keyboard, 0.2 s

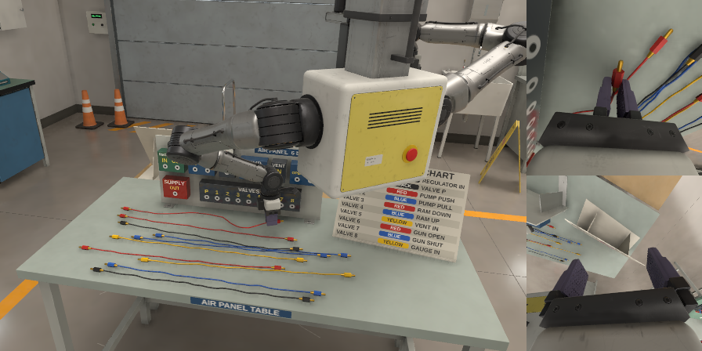R 500 303 1432, 0 100 0, 91 0 42, 94. L 49 771 1253, 6 100 1, 18 0 -98, 13. Base. Camera 828, 1 43 90, 100 -3 0

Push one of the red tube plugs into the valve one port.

L> a29 r3 s4 q8 x13
